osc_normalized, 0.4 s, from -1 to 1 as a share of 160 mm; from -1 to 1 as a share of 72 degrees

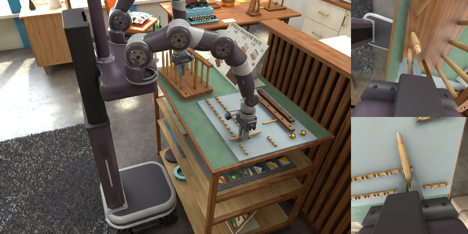R 478 -348 25, -1 0 -100, -1 -100 0, 14. L 350 132 132, 0 -1 -100, 99 12 0, 14. Base. Camera -145 -1156 908, 26 74 -62, 94 -34 -1

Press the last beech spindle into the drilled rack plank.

[0.007, 0.002, 0.176, -0.001, -0.009, 0.000, 1.00, 0.009, -0.002, 0.051, 0.000, 0.000, 0.000, 0.28, 0.000, 0.000, 0.000]
